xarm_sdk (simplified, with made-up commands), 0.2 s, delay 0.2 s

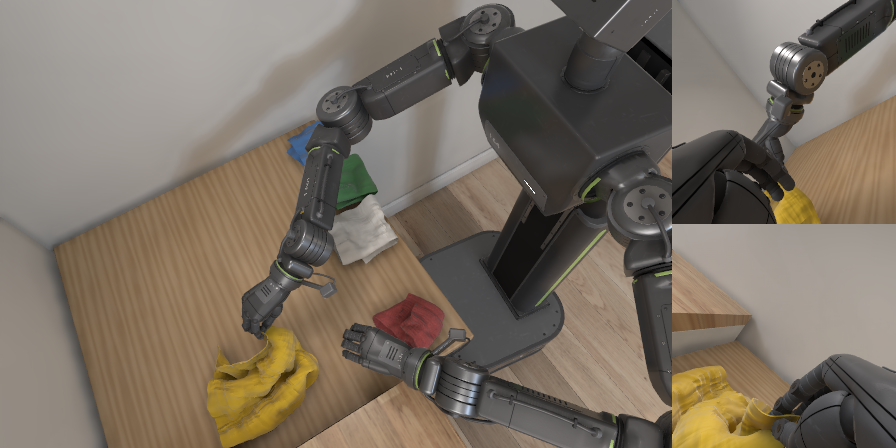R 670 58 952, 31 20 -93, 90 23 36, 0, tips 12 43 100, 18 48 106, 3 45 104, -10 41 102, -23 42 92. L 505 159 983, 29 -45 -85, -58 62 -52, 30, tips 13 -18 104, 18 -61 105, 4 -60 105, -10 -61 103, -23 -63 92. Base. Camera 567 368 1802, -11 -48 -87, -92 38 -9
right.set_servo_cartesian([670.0, 58.1, 951.7, 159.0, -6.1, 106.8])
right.set_gripper_position(0)
right.move_thumb(12.5, 42.9, 100.3)
right.move_index(18.4, 48.1, 105.9)
right.move_middle(2.6, 44.7, 104.4)
right.move_ring(-10.4, 40.6, 102.3)
right.move_little(-23.5, 42.2, 91.6)
left.set_servo_cartesian([505.3, 159.3, 982.9, -148.3, -4.7, -139.6])
left.set_gripper_position(314)
left.move_thumb(12.6, -18.1, 104.4)
left.move_index(17.7, -60.6, 105.2)
left.move_middle(3.8, -60.4, 105.3)
left.move_ring(-10.5, -60.9, 102.5)
left.move_little(-23.2, -62.7, 91.8)
base.move(0.0, 0.0, 0.0)

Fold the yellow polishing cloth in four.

right.set_servo_cartesian([661.8, 26.4, 1012.7, 155.7, -8.9, 105.6])
right.set_gripper_position(6)
right.move_thumb(17.6, 65.1, 85.7)
right.move_index(16.0, 25.6, 94.7)
right.move_middle(3.8, 36.6, 100.1)
right.move_ring(-10.4, 40.5, 102.3)
left.set_servo_cartesian([494.3, 163.0, 996.6, -141.8, -3.9, -151.3])
left.set_gripper_position(311)
left.move_thumb(12.7, -17.8, 104.4)
left.move_index(17.7, -60.8, 105.3)
left.move_middle(3.7, -60.4, 105.4)
left.move_ring(-10.5, -61.5, 102.6)
left.move_little(-23.2, -63.0, 91.8)
base.move(-0.1, 0.0, 0.0)
